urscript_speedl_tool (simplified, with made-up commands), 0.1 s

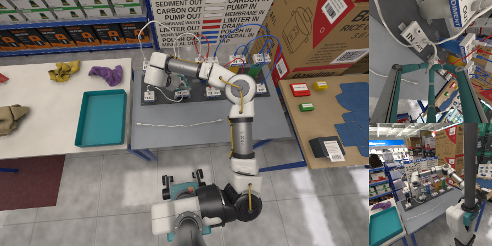R 14 775 526, 49 79 37, 75 -60 27, 6, tips 0 -13 199, 4 6 197, -4 6 196. Base. Camera 1738, 0 93 36, 100 0 0

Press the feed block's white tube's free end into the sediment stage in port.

speedl(in_tool([0.131, -0.033, -0.100, -0.07, 0.41, 0.55]), a=5)
rq_move(239)
set_thumb([0.000, 0.000, 0.000])
set_index([0.000, 0.000, 0.000])
set_middle([0.000, 0.000, 0.000])
set_base([0.000, 0.000, 0.00])
